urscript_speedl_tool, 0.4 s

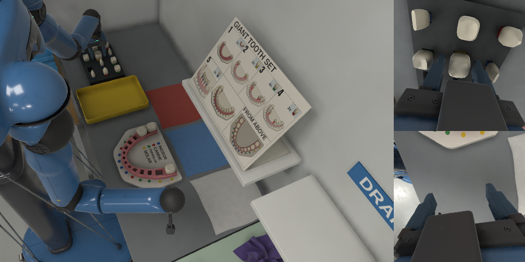R -2 1114 466, -12 93 34, 94 0 33, 94. L -388 1207 1310, 0 100 -1, 90 1 43, 52. Base. Camera 1252, 9 81 58, 99 -10 0

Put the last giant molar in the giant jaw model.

speedl(in_tool([0.000, 0.000, 0.000, 0.00, 0.00, 0.00]), a=5) # right
rq_move(0) # right
speedl(in_tool([0.001, 0.000, 0.002, 0.00, 0.00, 0.00]), a=5) # left
rq_move(224) # left
set_base([0.000, 0.000, 0.000])
